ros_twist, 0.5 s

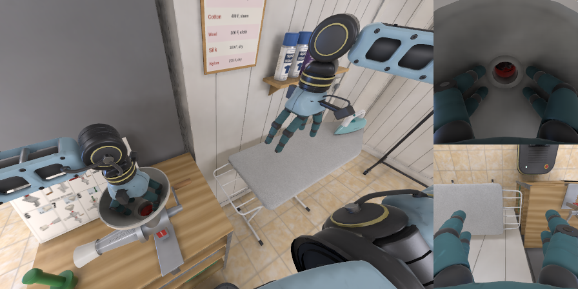R 309 -374 432, 0 0 -100, 0 100 0, 112, tips 19 -66 131, 19 66 131, -19 66 131, -19 -66 131. L 404 46 281, 0 -1 -100, -34 -94 0, 57, tips 18 36 131, 19 -37 131, -19 -36 131, -19 35 130. Base. Camera 123 -41 690, 65 -35 -67, -47 -88 0

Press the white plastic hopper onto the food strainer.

right_twist: {linear: {x: 0.000, y: 0.000, z: 0.000}, angular: {x: 0.00, y: 0.00, z: 0.00}}
right_gripper: {position: 0.112}
right_thumb: {thumb_x: 0.000, thumb_y: 0.000, thumb_z: 0.000}
right_index: {index_x: 0.000, index_y: 0.000, index_z: 0.000}
right_middle: {middle_x: 0.000, middle_y: 0.000, middle_z: 0.000}
right_ring: {ring_x: 0.000, ring_y: 0.000, ring_z: 0.000}
left_twist: {linear: {x: 0.003, y: -0.001, z: 0.018}, angular: {x: -0.02, y: -0.02, z: 0.00}}
left_gripper: {position: 0.060}
left_thumb: {thumb_x: 0.000, thumb_y: -0.006, thumb_z: 0.001}
left_index: {index_x: 0.000, index_y: 0.009, index_z: 0.000}
left_middle: {middle_x: 0.000, middle_y: 0.008, middle_z: 0.002}
left_ring: {ring_x: 0.000, ring_y: -0.002, ring_z: 0.002}
cmd_vel: {linear: {x: 0.000, y: 0.000}, angular: {z: 0.000}}
